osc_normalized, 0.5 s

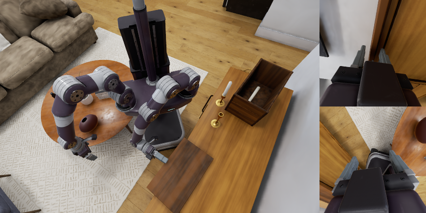R 292 -439 78, 0 -1 -100, -87 -49 1, 94. L 427 -18 16, 71 71 2, 1 2 -100, 43. Camera 586 0 974, -48 2 -88, 19 98 -9

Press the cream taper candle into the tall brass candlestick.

[0.000, 0.000, 0.000, 0.000, 0.000, 0.000, -1.00, -0.260, 0.097, 0.227, -0.162, 0.240, 0.066, 0.09]
